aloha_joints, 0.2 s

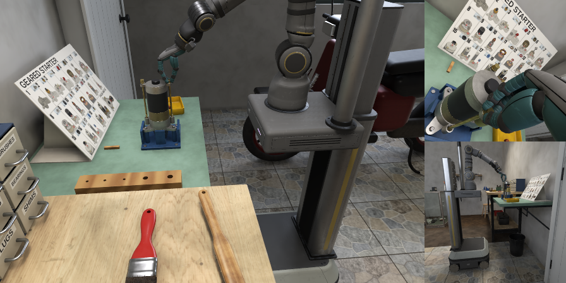R joints 11 -6 16 127 -30 29 49, 450 3 1043, -1 0 -100, 93 -36 -1, 1, tips 11 33 104, 20 46 105, 5 48 105. Torso joints 578. Base. Camera 406 919 1379, -8 -84 -53, -100 10 0
[0.187, -0.107, 0.274, 2.217, -0.525, 0.504, 0.861, 0.01, 0.011, 0.033, 0.104, 0.020, 0.046, 0.105, 0.005, 0.048, 0.105, 0.578, 0.000, 0.000, 0.000]

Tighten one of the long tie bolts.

[0.186, 0.006, 0.407, 2.102, -0.773, 0.843, 1.522, 0.00, 0.014, 0.048, 0.098, 0.018, 0.040, 0.103, 0.005, 0.041, 0.101, 0.578, 0.000, 0.000, 0.000]
